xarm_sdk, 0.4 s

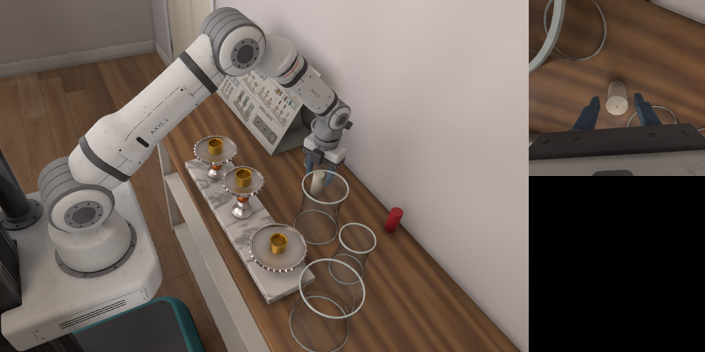R 668 46 69, 0 0 -100, 40 -92 0, 54. Base. Camera 117 -595 865, 36 62 -70, 89 -45 6
arm.set_servo_cartesian([668.4, 45.9, 68.9, 180.0, 0.0, 23.5])
arm.set_gripper_position(421)
base.move(0.0, 0.0, 0.0)

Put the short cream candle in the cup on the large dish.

arm.set_servo_cartesian([668.6, 46.0, 55.6, 179.9, -0.2, 23.5])
